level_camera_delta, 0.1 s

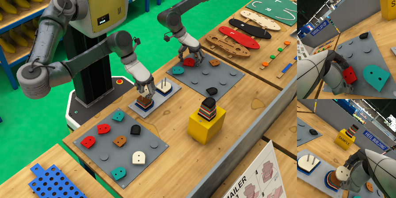R -17 937 902, 0 100 0, 72 0 -70, 42, tips 14 21 134, 26 79 136, 7 78 135, -11 47 60. L 200 1010 1174, 0 100 0, -96 0 29, 62, tips 13 -13 134, 25 -91 135, 7 -91 135, -11 -43 71. Base. Camera 1837, 0 74 67, 100 0 0

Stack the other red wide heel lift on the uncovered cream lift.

R500504500500500500485t499521496i499489498m499490497r500499500 L500503499500500500493t501496500i500504500m500504500r500500501 B500500500
